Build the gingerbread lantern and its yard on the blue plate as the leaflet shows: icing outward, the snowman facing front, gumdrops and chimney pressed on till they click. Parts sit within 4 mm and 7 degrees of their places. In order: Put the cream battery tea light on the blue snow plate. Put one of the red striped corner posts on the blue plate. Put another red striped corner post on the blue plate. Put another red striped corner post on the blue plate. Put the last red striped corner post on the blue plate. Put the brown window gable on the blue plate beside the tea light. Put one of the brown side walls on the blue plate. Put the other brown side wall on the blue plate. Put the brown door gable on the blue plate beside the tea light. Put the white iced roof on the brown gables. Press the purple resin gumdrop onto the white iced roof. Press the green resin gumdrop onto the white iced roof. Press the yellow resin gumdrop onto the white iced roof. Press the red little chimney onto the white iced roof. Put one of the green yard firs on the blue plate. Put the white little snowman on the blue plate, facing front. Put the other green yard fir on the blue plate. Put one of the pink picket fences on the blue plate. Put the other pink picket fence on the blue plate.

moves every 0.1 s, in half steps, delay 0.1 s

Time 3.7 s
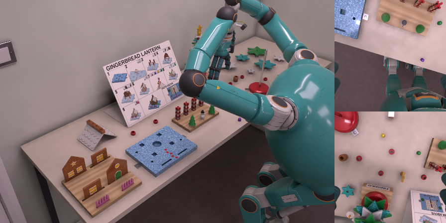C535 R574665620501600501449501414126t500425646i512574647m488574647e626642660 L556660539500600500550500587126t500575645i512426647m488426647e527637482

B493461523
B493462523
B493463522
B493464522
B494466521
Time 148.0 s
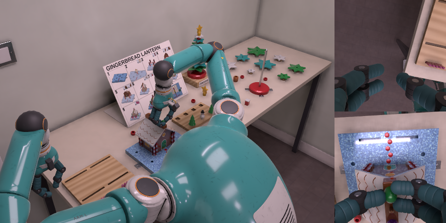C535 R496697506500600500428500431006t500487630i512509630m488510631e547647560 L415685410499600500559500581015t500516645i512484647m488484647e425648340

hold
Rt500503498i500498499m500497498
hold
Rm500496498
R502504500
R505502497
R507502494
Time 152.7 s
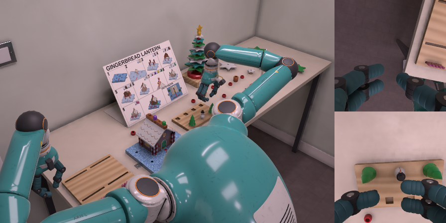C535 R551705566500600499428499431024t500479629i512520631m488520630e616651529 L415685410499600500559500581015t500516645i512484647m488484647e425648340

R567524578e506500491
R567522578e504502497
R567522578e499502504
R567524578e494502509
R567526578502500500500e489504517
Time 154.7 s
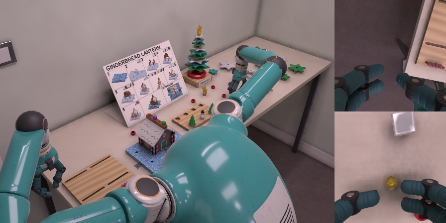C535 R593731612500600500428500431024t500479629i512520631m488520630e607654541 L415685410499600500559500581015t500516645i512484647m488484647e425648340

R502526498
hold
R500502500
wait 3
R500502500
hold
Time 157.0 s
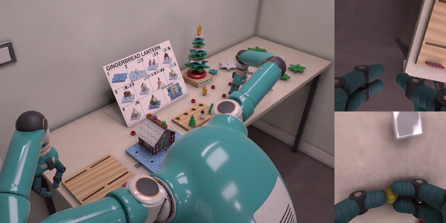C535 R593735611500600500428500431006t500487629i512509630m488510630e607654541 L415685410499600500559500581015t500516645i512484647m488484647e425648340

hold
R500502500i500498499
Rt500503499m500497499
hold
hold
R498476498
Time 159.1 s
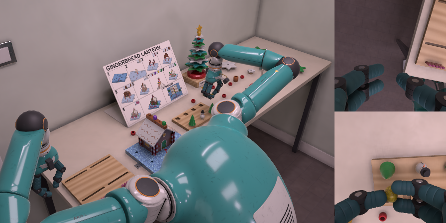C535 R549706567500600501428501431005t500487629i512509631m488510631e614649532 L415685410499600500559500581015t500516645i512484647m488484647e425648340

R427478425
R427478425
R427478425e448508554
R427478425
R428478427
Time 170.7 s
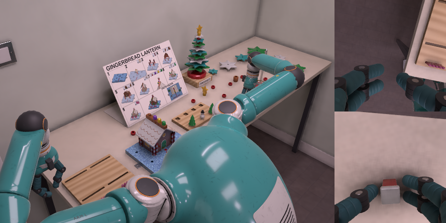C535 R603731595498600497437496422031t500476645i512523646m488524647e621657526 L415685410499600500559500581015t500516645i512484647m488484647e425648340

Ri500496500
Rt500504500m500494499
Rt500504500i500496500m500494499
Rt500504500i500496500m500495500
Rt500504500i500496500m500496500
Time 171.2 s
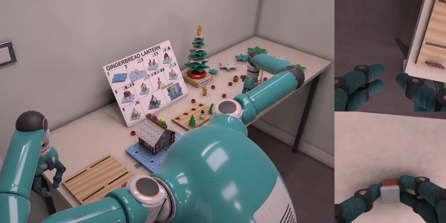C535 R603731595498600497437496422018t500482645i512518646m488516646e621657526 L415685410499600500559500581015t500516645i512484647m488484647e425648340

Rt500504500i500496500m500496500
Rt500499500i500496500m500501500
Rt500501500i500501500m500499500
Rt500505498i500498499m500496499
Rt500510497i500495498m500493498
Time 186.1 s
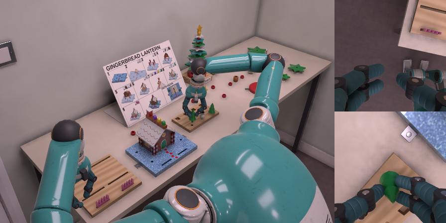C535 R529710548495600500400495503012t500484645i512514646m488513646e607653547 L440685401499600500559500581015t500516645i512484647m488484647e450648330

R466410472500510500500t500508497i500495498m500492497e451486512
R446426458500514498500t500509497i500494498e428488519
R434442446500516500500
R424458440500518500500
R422462439498520500500
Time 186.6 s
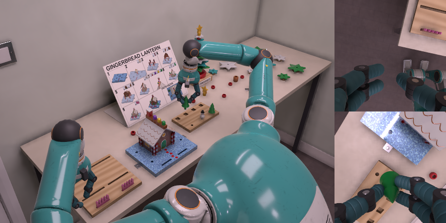C535 R517689537495600501401495513011t500485645i512514646m488513646e587651552 L440685401499600500559500581015t500516645i512484647m488484647e450648330

R422462439498520500500
R424462438500520500500
R423464436500520500500e400472480
R424464438500518500500
R422462439500518502500e413462463
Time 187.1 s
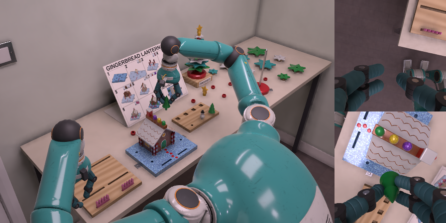C535 R496679521495600502405495531011t500485645i512514646m488513646e560645548 L440685401499600500559500581015t500516645i512484647m488484647e450648331

R422464439498520502500e419456455
R422466437498520502500e418462450
R424476438500518502500e418474448
R434506448500516500500e432494459
R451538461500512500500e454508475
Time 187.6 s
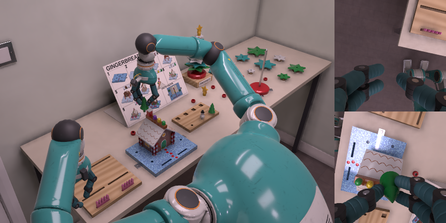C535 R475671504495600503412494547011t500485645i512514646m488513646e538637536 L440685401499600500559500581015t500516645i512484647m488484647e450648331

R471564477500508502500
R488574490
R497578496
R500578500498500500500
R500578500
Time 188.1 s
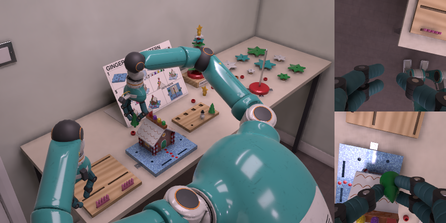C535 R469689500495600503415494552011t500485645i512514646m488513646e535646537 L440685401499600500559500581015t500516645i512484647m488484647e450648330

R500578500e503532514
R500578500e499540513
R502576500
R502568500
R500554500
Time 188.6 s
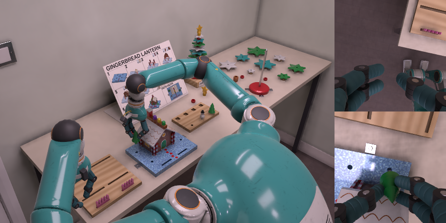C535 R470710500495600503415494552011t500485645i512514646m488513646e534656540 L440685401499600500559500581015t500516645i512484647m488484647e450648330

R500528500
hold
R500500500
hold
hold
R498504502497500496500
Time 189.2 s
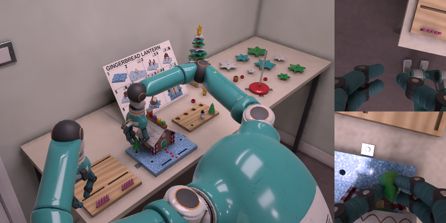C535 R469716500495600503415494552011t500485645i512514646m488513646e534658540 L440685401499600500559500581015t500516645i512484647m488484647e450648330

R497506505497500495500
R496508503
R498510500500500498500
R500510500
R500510500
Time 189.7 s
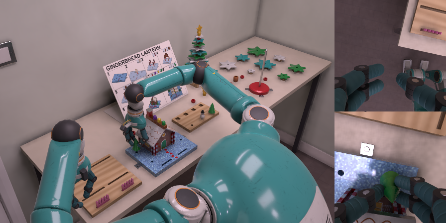C535 R469718501498600501415498552011t500485645i512514646m488513646e533660540 L440685401499600500559500581015t500516645i512484647m488484647e450648330

R500510500
R500510500
R500510500
R500512500
R500510500t500508497m500491496
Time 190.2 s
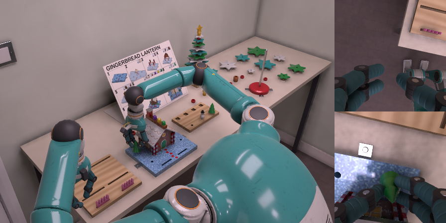C535 R469721501498600501415498552011t500485645i512514646m488513646e533661540 L440685401499600500559500581015t500516645i512484647m488484647e450648330

R500508500
R500506500
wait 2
Rt500504499i500497499m500496499
Rt500499500i500499500m500499500
Rt500498500i500502500m500502500
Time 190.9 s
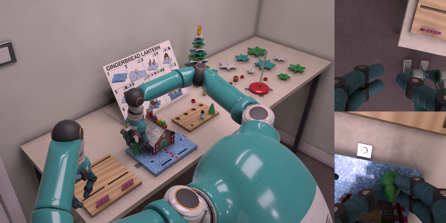C535 R469722501498600501415498552012t500484645i512514646m488512646e533662540 L440685401499600500559500581015t500516645i512484647m488484647e450648330

Rt500498500i500503500m500503500
Rt500497500i500505500m500504500
R500500500t500497500m500504500
Rt500497500i500503500m500503500
Rt500499500i500502500m500503500
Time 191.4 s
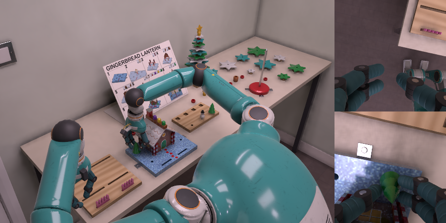C535 R469722501498600501415498552021t500480645i512518646m488517646e533662540 L440685401499600500559500581015t500516645i512484647m488484647e450648330

R500498500m500503500
R500496500
R500482500
R500460502
R500436502t500496500i500504500m500504500
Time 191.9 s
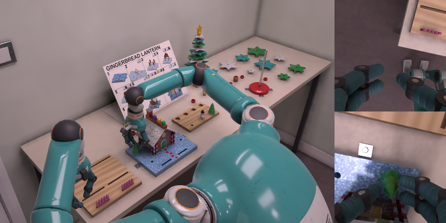C535 R469717501498600501415498552023t500479645i512520646m488520646e533660540 L440685401499600500559500581015t500516645i512484647m488484647e450648330

R500420500e505456493
R500406500
R500396500i500502500
R500392500t500499500
R502392500
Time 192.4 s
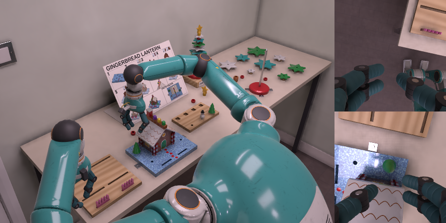C535 R469692501498600501415498552031t500475645i512524646m488524646e534648537 L440685401499600500559500581015t500516645i512484647m488484647e450648330

R514402509500498500500
R534418528500496500500e533456503
R554454546502494500500e563458520
R569496559502492500500e581486538
R578528563500492500500e590514549
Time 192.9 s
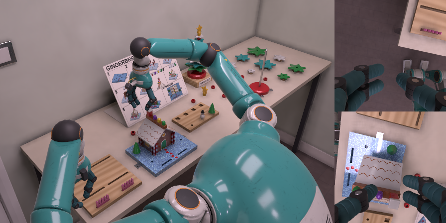C535 R478675508497600501413497549032t500475645i512524646m488524646e541639538 L440685401499600500559500581015t500516645i512484647m488484647e450648330

R578540563500492500500e591524546
R578542563500492500500
R578544563500492500500
R577544564500494500500
R576542562502494500500
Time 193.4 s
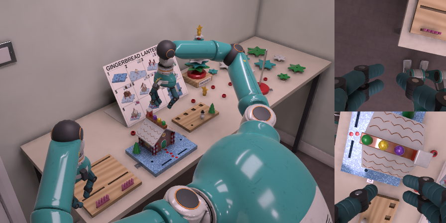C535 R501687526497600501409496542032t500475645i512524646m488524646e571646550 L440685401499600500559500581015t500516645i512484647m488484647e450648330

R576542562502492500500
R578542563500492500500
R578542563500492500500
R578542563500492500500
R576542562502492500500
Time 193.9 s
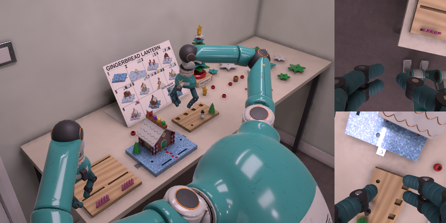C535 R522698543496600501406496535032t500475645i512524646m488524646e598651550 L440685401499600500559500581015t500516645i512484647m488484647e450648330

R577542564502492500500
R574544562500492500500
R574548560500492500500
R556550546
R530550525502498500500
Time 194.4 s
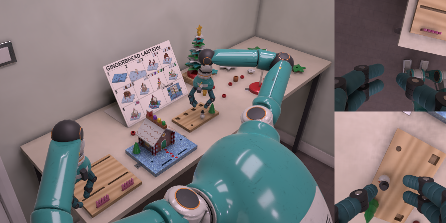C535 R541711558496600501404496529032t500475645i512524646m488524646e616651542 L440685401499600500559500581015t500516645i512484647m488484647e450648330

R512540510
R502520502
R500504500500500500500
hold
R500500500
R500512498
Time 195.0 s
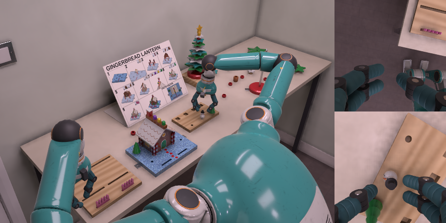C535 R543716560496600501404496528032t500475645i512524646m488524646e617651542 L440685401499600500559500581015t500516645i512484647m488484647e450648330

R500532498
R500544498
R500546498
R500534500
R500516500
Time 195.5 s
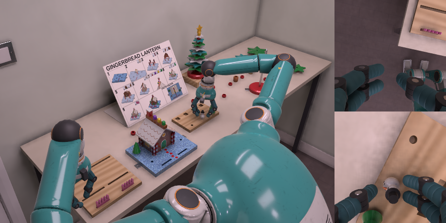C535 R542725559496600501404496528032t500475645i512524646m488524646e616652543 L440685401499600500559500581015t500516645i512484647m488484647e450648330

hold
hold
Rt500505500i500495500m500496500
hold
Rt500505500m500496500
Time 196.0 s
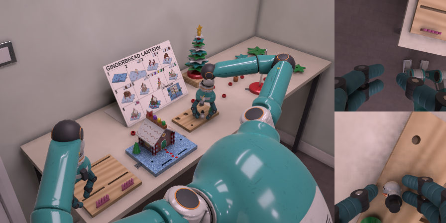C535 R542726559496600501404496528028t500477645i512522646m488522646e616652543 L440685401499600500559500581015t500516645i512484647m488484647e450648330

Rt500505500i500495500m500496500
Rt500505500i500495500m500496500
Rt500505500i500495500m500496500
Rt500501500i500495500m500496500
Rt500503498i500498499m500498499
Rt500507497i500496498m500496498
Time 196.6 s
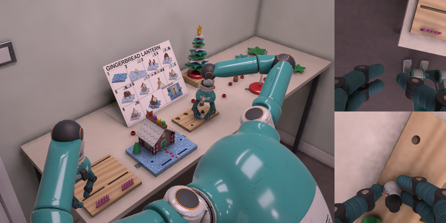C535 R542726559496600501404496528017t500482646i512516647m488517647e616652543 L440685401499600500559500581015t500516645i512484647m488484647e450648330

Rt500512495i500493497m500494497
Rm500493498
Ri500492497
Rt500509497m500492498
hold
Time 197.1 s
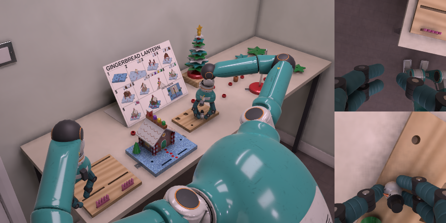C535 R542726559496600501404496528015t500485645i512516646m488517646e616652543 L440685401499600500559500581015t500516645i512484647m488484647e450648330

hold
R500474500
R497444496
R486422482
R474416464
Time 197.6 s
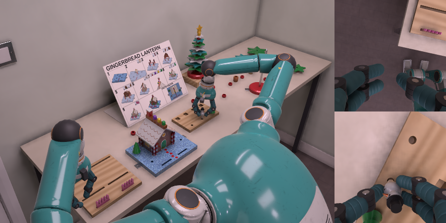C535 R542719559496600501404496528014t500485645i512515646m488516646e616651542 L440685401499600500559500581015t500516645i512484647m488484647e450648330

R458428445
R445444430
R439454421
R436456419e426496528
R439456421e421488522
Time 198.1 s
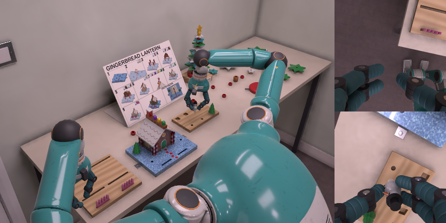C535 R529702542496600502404496528013t500485645i512515646m488516646e603651548 L440685401499600500559500581015t500516645i512484647m488484647e450648331

R439454421e412486518
R439458421e407486513
R437458421e401482506
R439456421498500500500e397478497
R438456419e398474489
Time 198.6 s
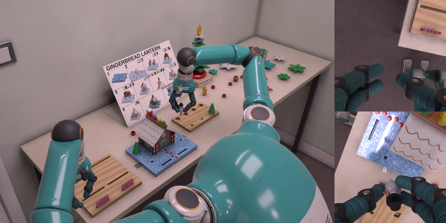C535 R512690521496600502404496528013t500485645i512515646m488516646e577646551 L440685401499600500559500581015t500516645i512484647m488484647e450648331

R438456419e400470480
R439456421
R437458421
R439462421
R444486426
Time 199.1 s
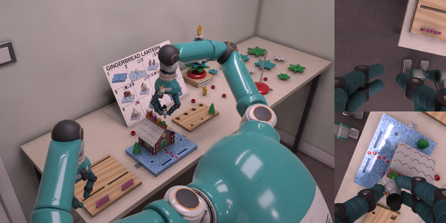C535 R497679501496600502404496528013t500485645i512515646m488516646e555640545 L440685401499600500559500581015t500516645i512484647m488484647e450648331

R450514435
R467548458e458510482
R483570479e482520500
R494580493m500492497
R500582500
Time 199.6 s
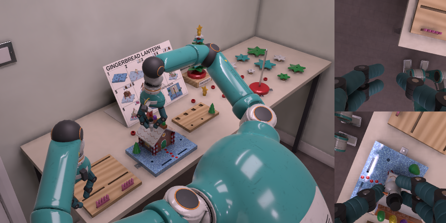C535 R486688487496600502404496529013t500485645i512515646m488516646e540642539 L440685401499600500559500581015t500516645i512484647m488484647e450648331

R500584502
R500582500
R500582500
R502580500
R502572500e495534507
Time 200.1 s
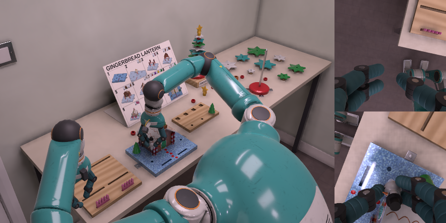C535 R485710487496600502404495528013t500485645i512515646m488516646e538653542 L440685401499600500559500581015t500516645i512484647m488484647e450648330

R500558500e497522505
R500530498498500500500
R500510498
hold
hold
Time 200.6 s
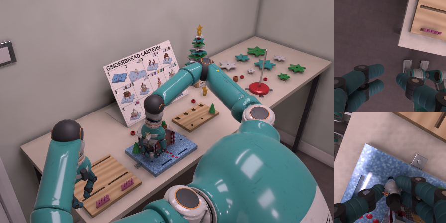C535 R486720487496600501404496528013t500485645i512515646m488516646e537657542 L440685401499600500559500581015t500516645i512484647m488484647e450648330

hold
R502504500502498502500
R502508498503496504500
R500512498503496504500
R500512500
R500512500
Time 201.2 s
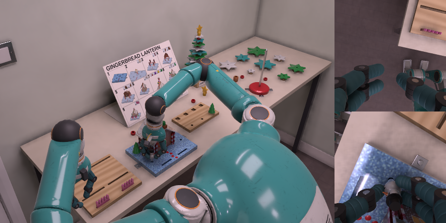C535 R486722487494600503404493526013t500485645i512515646m488516646e537657542 L440685401499600500559500581015t500516645i512484647m488484647e450648330

R500510500
R500510500
R500512500
R500512500
R500510500
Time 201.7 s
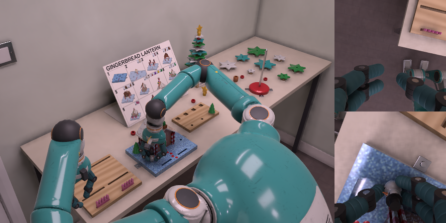C535 R486725487494600503404493526013t500485645i512515646m488516646e536659542 L440685401499600500559500581015t500516645i512484647m488484647e450648330

R500506500
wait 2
Rt500505498i500497499m500496498
Rt500499500i500499500m500499500
Rt500498500i500502500m500501500
Rt500497500i500503500m500503500
Rt500497500i500504500m500504500
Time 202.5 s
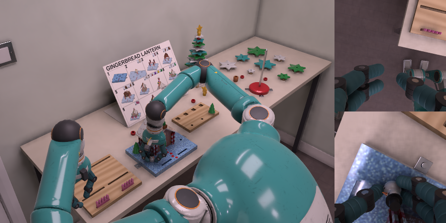C535 R486726487493600503404493526017t500483645i512516646m488518646e536660542 L440685401499600500559500581015t500516645i512484647m488484647e450648330

Rt500497500i500504500m500504500
Rt500497500
Rt500497500i500502500m500501500
R500496500
R500494500i500501500
R500482500
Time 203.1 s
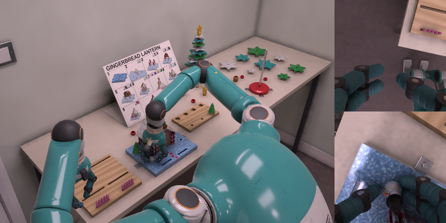C535 R486726487494600503404493526026t500478645i512520646m488521646e536659542 L440685401499600500559500581015t500516645i512484647m488484647e450648330

R500462500
R500440500t500498500i500503500m500502500
R500424500
R500412502
R500402502e512446489
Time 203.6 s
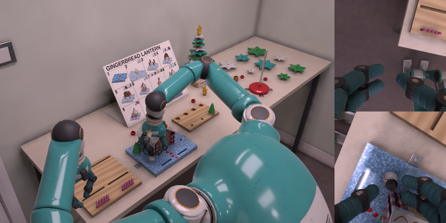C535 R486711487493600503404493526030t500476645i512523646m488523646e538651542 L440685401499600500559500581015t500516645i512484647m488484647e450648330

R500398502
R503396505500498500500
R517408521500488500500
R536434546502476498500
R553468567502466498500
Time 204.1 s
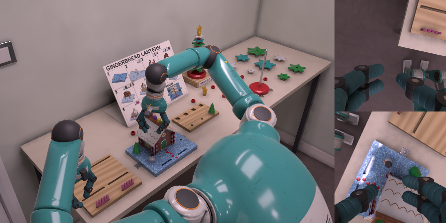C535 R488685490493600502402493520030t500476645i512524646m488523646e546641541 L440685401499600500559500581015t500516645i512484647m488484647e450648330

R561500577500462500500e590516541
R564518581500460500500
R563524579500458500500
R563526579502458498500
R562526581502458498500
